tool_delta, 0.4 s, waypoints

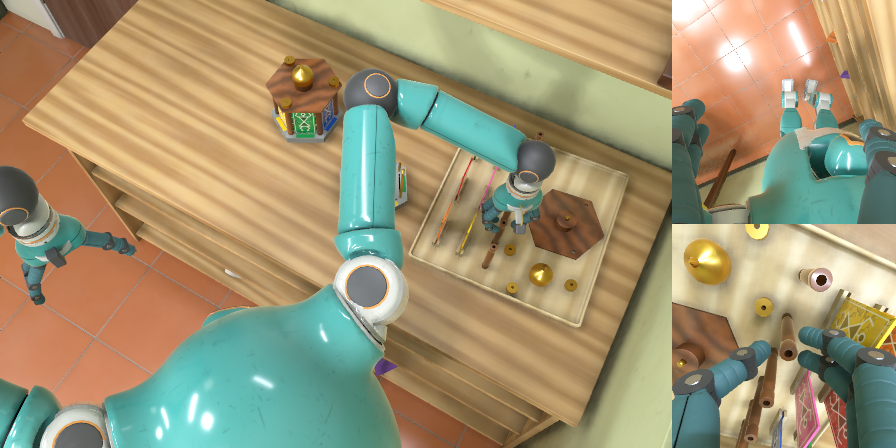R 309 1152 578, 1 100 0, -100 1 5, 23, tips 0 -20 145, 12 20 146, -12 19 147. L -421 881 371, 0 100 0, 88 0 47, 126, tips 0 75 145, 12 -74 147, -12 -74 147. Base. Camera 1257, -3 89 45, 100 3 0

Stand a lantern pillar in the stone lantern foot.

R500500502500500500491t500504500i500496501m500495501 L500500500 B500500500
